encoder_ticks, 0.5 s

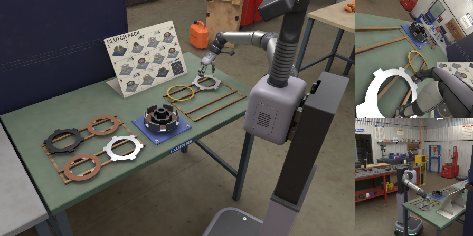R joints 106 66 53 61 -35 -71 -92, 497 -390 65, -1 -2 -100, 34 94 -2, 66, tips 12 0 104, 20 78 105, 5 79 106, -8 34 55. Torso joints 778. Base. Camera -144 945 928, 41 -67 -62, -84 -54 2
3249,2802,2649,2741,1649,1243,1001,66,12,0,104,20,78,105,5,79,106,-8,34,55,778,0,0,2048

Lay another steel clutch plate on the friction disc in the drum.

3194,2788,2648,2720,1680,1269,955,66,13,0,104,20,78,105,5,78,106,-8,34,55,778,0,0,2048
